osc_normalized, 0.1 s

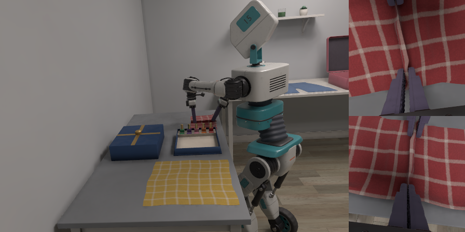R 464 -67 22, 33 33 -88, 71 -70 0, 2. L 562 31 18, -5 -5 -100, -71 70 0, 8. Base. Camera -792 1341 648, 74 -61 -29, -65 -75 -8

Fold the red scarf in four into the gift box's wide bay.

[0.000, 0.000, 0.000, 0.000, 0.000, 0.000, 1.00, 0.006, -0.011, -0.004, 0.000, 0.000, 0.000, 0.63, 0.000, 0.000, 0.000]
